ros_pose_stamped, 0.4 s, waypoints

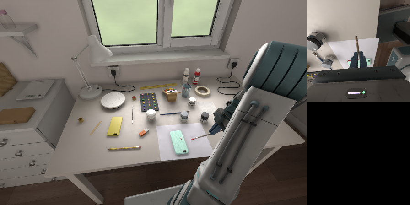R 356 -243 835, 4 34 -94, -99 11 0, 5. Base. Head -11 42. Camera 5 134 1421, 72 -14 -67, -20 -98 0
pose: {position: {x: 0.3561, y: -0.2429, z: 0.8352}, orientation: {x: -0.658, y: 0.732, z: 0.116, w: 0.129}}
gripper: {position: 0.0050}
base: {forward: 0.0000, left: 0.0000, turn_left: 0.000}
head: {pan: -0.197, tilt: 0.740}

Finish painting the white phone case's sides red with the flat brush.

pose: {position: {x: 0.3899, y: -0.1510, z: 0.8740}, orientation: {x: -0.677, y: 0.732, z: -0.046, w: -0.057}}
gripper: {position: 0.0004}
base: {forward: -0.0001, left: 0.0000, turn_left: -0.001}
